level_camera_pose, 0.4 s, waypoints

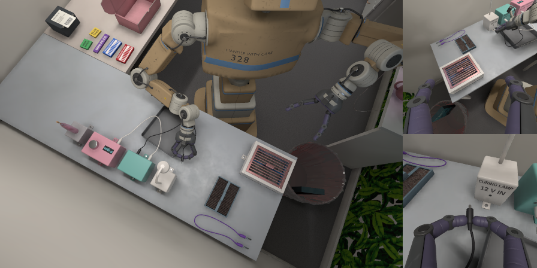R -70 1023 149, -15 67 -73, -98 0 20, 7, tips 0 -12 130, 0 12 130. L 399 778 253, -51 73 -45, -58 9 81, 126, tips 0 75 146, 0 -74 147. Base. Camera 1087, 2 97 26, 100 -2 0
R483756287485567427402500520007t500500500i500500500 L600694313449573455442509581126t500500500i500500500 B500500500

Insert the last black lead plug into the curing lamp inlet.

R472761283467566433411500545000t500513491i500480486
